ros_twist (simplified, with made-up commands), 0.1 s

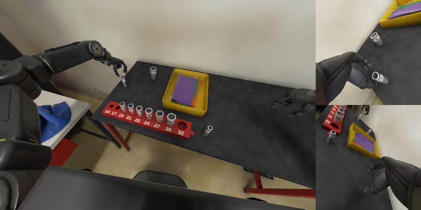R 418 -419 178, 10 -10 -99, 70 71 0, 25, tips 12 13 105, 13 66 105, 5 37 62, -8 34 56, -18 33 50. L 648 312 107, 0 0 -100, -87 50 0, 36, tips 12 -15 105, 20 -63 105, 5 -64 105, -9 -34 55, -18 -33 49. Base. Head 8 52. Camera 127 10 501, 61 9 -79, 14 -99 0

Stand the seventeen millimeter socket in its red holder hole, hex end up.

right_twist: {linear: {x: 0.000, y: 0.000, z: 0.000}, angular: {x: 0.00, y: 0.00, z: 0.00}}
right_gripper: {position: 0.025}
right_thumb: {thumb_x: 0.000, thumb_y: 0.000, thumb_z: 0.000}
right_index: {index_x: 0.000, index_y: 0.000, index_z: 0.000}
right_middle: {middle_x: 0.000, middle_y: 0.000, middle_z: 0.000}
right_ring: {ring_x: 0.000, ring_y: 0.000, ring_z: 0.000}
right_little: {little_x: 0.000, little_y: 0.000, little_z: 0.000}
left_twist: {linear: {x: 0.000, y: 0.002, z: -0.018}, angular: {x: 0.00, y: 0.00, z: 0.00}}
left_gripper: {position: 0.035}
left_thumb: {thumb_x: 0.000, thumb_y: 0.000, thumb_z: 0.000}
left_index: {index_x: 0.000, index_y: 0.000, index_z: 0.000}
left_middle: {middle_x: 0.000, middle_y: 0.000, middle_z: 0.000}
left_ring: {ring_x: 0.000, ring_y: 0.000, ring_z: 0.000}
left_little: {little_x: 0.000, little_y: 0.000, little_z: 0.000}
cmd_vel: {linear: {x: 0.000, y: 0.000}, angular: {z: 0.00}}
head: {pan: 0.00, tilt: 0.00}
